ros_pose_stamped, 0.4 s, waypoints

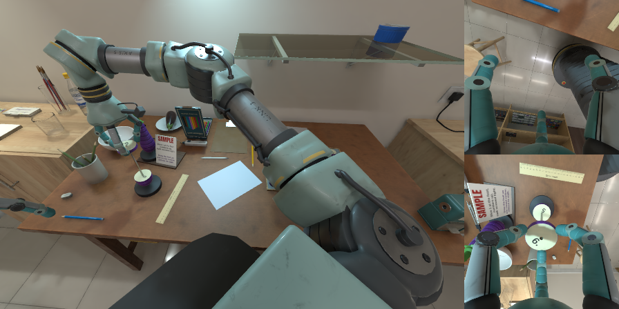R 601 -75 213, 0 0 -100, -24 97 -1, 52, tips 0 -35 147, 30 17 146, -29 17 146. L 480 201 210, 0 0 -100, 0 -100 0, 142, tips 0 82 147, 71 -41 147, -71 -41 147. Base. Head -41 43. Camera 89 -54 549, 55 -48 -69, -66 -75 0
right_pose: {position: {x: 0.6009, y: -0.0751, z: 0.2132}, orientation: {x: -0.119, y: 0.993, z: -0.003, w: 0.002}}
right_gripper: {position: 0.0524}
right_thumb: {thumb_x: 0.0000, thumb_y: -0.0352, thumb_z: 0.1465}
right_index: {index_x: 0.0297, index_y: 0.0172, index_z: 0.1461}
right_middle: {middle_x: -0.0286, middle_y: 0.0167, middle_z: 0.1459}
left_pose: {position: {x: 0.4795, y: 0.2009, z: 0.2102}, orientation: {x: 1.000, y: 0.000, z: -0.001, w: 0.000}}
left_gripper: {position: 0.1421}
left_thumb: {thumb_x: 0.0000, thumb_y: 0.0820, thumb_z: 0.1466}
left_index: {index_x: 0.0711, index_y: -0.0410, index_z: 0.1465}
left_middle: {middle_x: -0.0711, middle_y: -0.0410, middle_z: 0.1465}
base: {forward: 0.0000, left: 0.0000, turn_left: 0.000}
head: {pan: -0.719, tilt: 0.751}

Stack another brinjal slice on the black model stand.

right_pose: {position: {x: 0.6000, y: -0.0765, z: 0.1714}, orientation: {x: -0.119, y: 0.993, z: -0.003, w: 0.002}}
right_gripper: {position: 0.0375}
right_thumb: {thumb_x: 0.0000, thumb_y: -0.0314, thumb_z: 0.1457}
right_index: {index_x: 0.0256, index_y: 0.0145, index_z: 0.1451}
right_middle: {middle_x: -0.0251, middle_y: 0.0139, middle_z: 0.1450}
left_pose: {position: {x: 0.4796, y: 0.2011, z: 0.2102}, orientation: {x: 1.000, y: 0.000, z: -0.001, w: 0.000}}
base: {forward: 0.0001, left: 0.0001, turn_left: 0.000}
